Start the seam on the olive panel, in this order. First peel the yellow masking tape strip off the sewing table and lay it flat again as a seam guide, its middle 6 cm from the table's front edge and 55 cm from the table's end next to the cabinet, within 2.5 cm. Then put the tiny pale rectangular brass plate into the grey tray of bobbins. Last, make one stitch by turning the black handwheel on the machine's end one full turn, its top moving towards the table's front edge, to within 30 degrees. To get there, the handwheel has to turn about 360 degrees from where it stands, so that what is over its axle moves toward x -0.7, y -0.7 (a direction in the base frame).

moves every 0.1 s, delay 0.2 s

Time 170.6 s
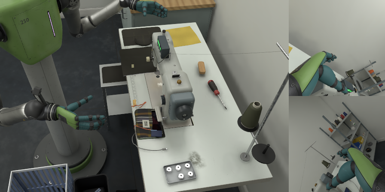C548 R458695413589505546546497411096t515488623i521606624m504606625r487607622l472604602e339742442 L517695574533498406406497467096t515512623i521394624m504394625r487393622l472396602e405737600

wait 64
Lm500501500
Li498500500m500515500r500508501l500501501
Li496500500m500547485r500538496l502520507
Li495500500m501554465r502562471l505552498
Lm502540454r503552451l507562471
Li498500500m502516466r503524452l505539452
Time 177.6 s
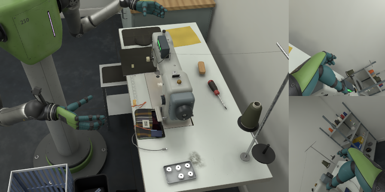C548 R458695413589505546546497411096t515488623i521606624m504606625r487607622l472604602e339742442 L517695574533498406406497467085t515512623i518395624m504429618r487421621l473409608e405737600

Ll502512464
Lm501501495l500499484
hold
L499500499t500498501i500502501r500500499l500499497
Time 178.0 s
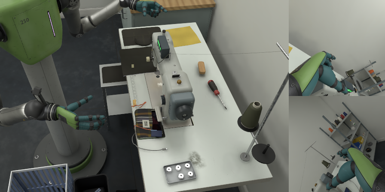C548 R458695413589505546546497411096t515488623i521606624m504606625r487607622l472604602e339742442 L517695574533498406406497467072t515512623i515395624m506456576r490460567l479462563e405737600

L494501496503503498500t500492502i500508502
L487502492506507495500t500488501i500512501
L482503488509510494500t500487501i500511500
L478503485511511493500t500491500i500507498
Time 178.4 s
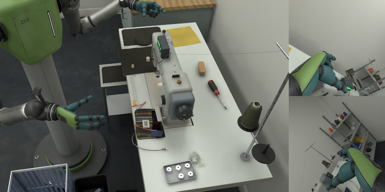C548 R458695413589505546546497411096t515488623i521606624m504606625r487607622l472604602e339742442 L515695572530500405405500470064t515508624i515402626m507456575r490460566l478461560e404737600

L477503485511512492500i500508490
L476504484511512492500t500499497i500512482
L477504484512512492500t500495493i500510485
L477504484512512492500t500489485i501509492
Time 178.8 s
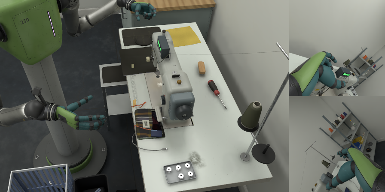C548 R458695413589505546546497411096t515488623i521606624m504606625r487607622l472604602e339742442 L505697566514513402402514488045t515496625i515416620m507456575r490460566l478461560e401737600

L477504484511512492500t500490484i501510498
L477503484511512492500t501490489i502511500
L477504483511513492500t501490495i500505500
L478505483512513493500t501490499i500505500
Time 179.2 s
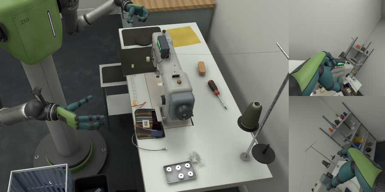C548 R458695413589505546546497411096t515488623i521606624m504606625r487607622l472604602e339742442 L494699559500529404404527509027t516485609i517430608m507456575r490460566l478461560e399735601

L481507482512512493500t501490500i500503500
L485511481511512492500t501493500
L490515480511512492500t500502499i500503499m500500499
L494518479511512492500t500496497i502510496m500500497r500500498l501500498
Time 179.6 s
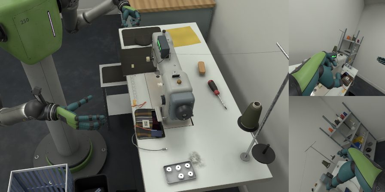C548 R458695413589505546546497411096t515488623i521606624m504606625r487607622l472604602e339742442 L484703552487547413412534532011t517472607i518436608m507456575r490460566l478461560e398734604

L498521477511512492500t500499500i500501500m499500500r499500500l501500500
L502525476512512493500i499497501r500500501
L504527477512512493500t500500501i499495502r500500501
L505528476511512492500
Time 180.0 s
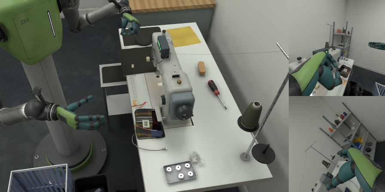C548 R458695413589505546546497411096t515488623i521606624m504606625r487607622l472604602e339742442 L481712542478562425424538553006t517470606i518440607m506456574r490460565l479461559e402733606

L505528475511511492500
L505527476512511492500
L505528476512512492500
L505528476511511492500
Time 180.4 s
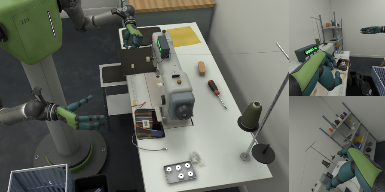C548 R458695413589505546546497411096t515488623i521606624m504606625r487607622l472604602e339742442 L483724533474575439438535570008t517469606i518437608m506456574r490460566l479461560e412733607

L504528476511511492500
L504528475511512492500
L504528475512512492500e527501491
L504528476511511492500
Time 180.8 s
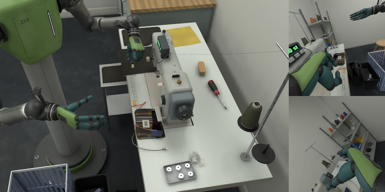C548 R458695413589505546546497411096t515488623i521606624m504606625r487607622l472604602e339742442 L485738522475589461459527587008t517469606i518437608m506456574r490460566l479461560e423733607

L504529476511511492500
L504531475511511492500
L505534474510510492500
L505536474509509493500
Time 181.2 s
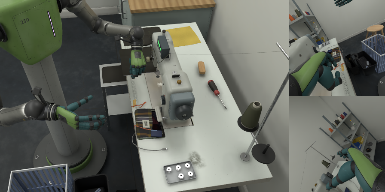C548 R458695413589505546546497411096t515488623i521606624m504606625r487607622l472604602e339742442 L487752512481596481479515597008t517469606i518437608m506456574r490460566l479461560e435733602

L505535477506507495500e510507477
L504532481504505497500e504508479
L503527485503503498500
L503521489502502498500
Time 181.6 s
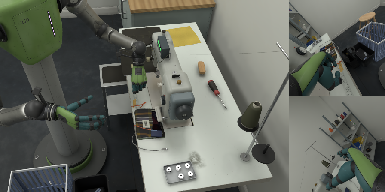C548 R458695413589505546546497411096t515488623i521606624m504606625r487607622l472604602e339742442 L489768501488599495492504600008t517469606i518437608m506456574r490460566l479461560e443735593

L502511494
hold
hold
hold
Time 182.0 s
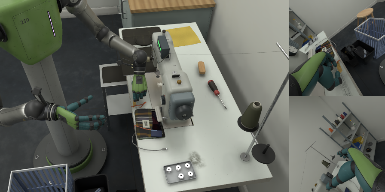C548 R458695413589505546546497411096t515488623i521606624m504606625r487607622l472604602e339742442 L490775497490599498495502600008t517469606i518437608m506456574r490460566l479461560e444737587

hold
hold
hold
hold
hold
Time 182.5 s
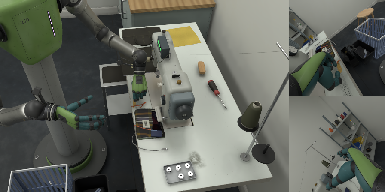C548 R458695413589505546546497411096t515488623i521606624m504606625r487607622l472604602e339742442 L490775497490600497495502600008t517469606i518437608m506456574r490460566l479461560e444737588

hold
hold
hold
hold
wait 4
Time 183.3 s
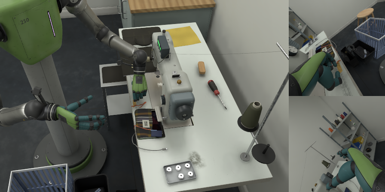C548 R458695413589505546546497411096t515488623i521606624m504606625r487607622l472604602e339742442 L490775497490600497495502600008t517469606i518437608m506456574r490460566l479461560e444737588

hold
hold
hold
hold
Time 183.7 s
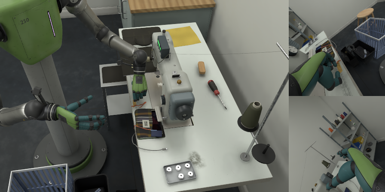C548 R458695413589505546546497411096t515488623i521606624m504606625r487607622l472604602e339742442 L490775497490600497495502600008t517469606i518437608m506456574r490460566l479461560e444737588

hold
hold
hold
hold
hold
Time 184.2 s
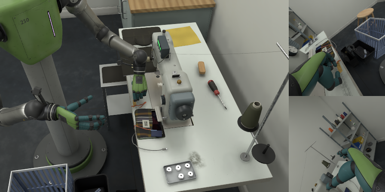C548 R458695413589505546546497411096t515488623i521606624m504606625r487607622l472604602e339742442 L490775497490600497495502600008t517469606i518437608m506456574r490460566l479461560e444737588

hold
hold
hold
hold
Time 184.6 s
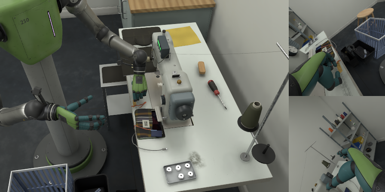C548 R458695413589505546546497411096t515488623i521606624m504606625r487607622l472604602e339742442 L490775497490600497495502600008t517469606i518437608m506456574r490460566l479461560e444737588

hold
hold
hold
hold
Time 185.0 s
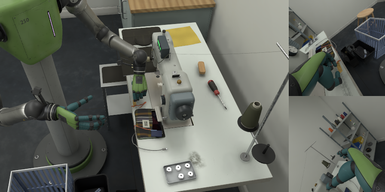C548 R458695413589505546546497411096t515488623i521606624m504606625r487607622l472604602e339742442 L490775497490599497495502600008t517469606i518437608m506456574r490460566l479461560e444737588

hold
hold
hold
hold
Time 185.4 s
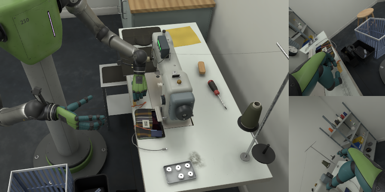C548 R458695413589505546546497411096t515488623i521606624m504606625r487607622l472604602e339742442 L490775497490600497495502600008t517469606i518437608m506456574r490460566l479461560e444737588

hold
hold
hold
hold
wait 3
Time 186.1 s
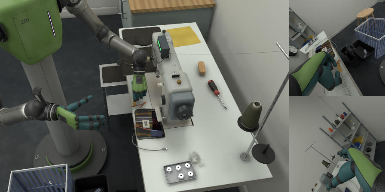C548 R458695413589505546546497411096t515488623i521606624m504606625r487607622l472604602e339742442 L490775497490600497495502600008t517469606i518437608m506456574r490460566l479461560e444737588

hold
hold
hold
hold
hold
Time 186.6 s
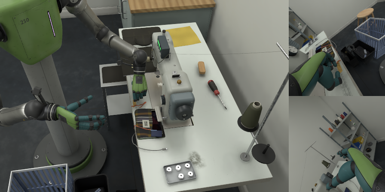C548 R458695413589505546546497411096t515488623i521606624m504606625r487607622l472604602e339742442 L490775497490600497495502600008t517469606i518437608m506456574r490460566l479461560e444737588

hold
hold
hold
hold
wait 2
